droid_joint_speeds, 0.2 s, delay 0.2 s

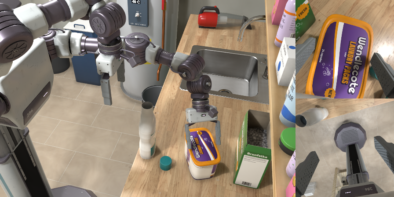R joints 147 3 -112 84 -81 58 165, 446 -15 1356, 0 0 -100, 0 -100 0, 104. L joints 90 16 -97 36 -58 29 54, 736 108 1052, 24 -52 -82, -91 -42 0, 104. Torso joints 825. Camera 734 -656 1925, -21 72 -66, 96 27 -1

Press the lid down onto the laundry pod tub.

[0.00, 0.00, 0.00, 0.00, 0.00, 0.00, 0.00, 0.00, -0.02, 0.04, 0.05, 0.09, 0.00, -0.07, 0.02, 0.00, 0.000]
